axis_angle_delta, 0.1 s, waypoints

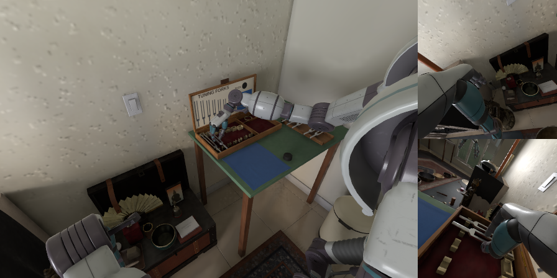R 760 -166 42, 1 16 -99, 31 94 15, 6, tips 22 40 153, 23 77 155, 9 56 79. L 562 543 161, 0 0 -100, -100 0 0, 119, tips 21 13 152, 30 -130 154, 6 -130 154. Base. Camera 146 517 748, 56 -56 -61, -73 -68 -5

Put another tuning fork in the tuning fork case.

right position: 0.1 0.0 -0.2; rotation: 0.14 -0.45 0.88 0.8; gripper: 0.0; thumb: 0.1 1.5 -0.4; index: 0.2 -1.4 -0.5; middle: 0.0 -0.1 0.0
left position: 0.0 0.0 0.0
base: 0.0 0.0 0.0
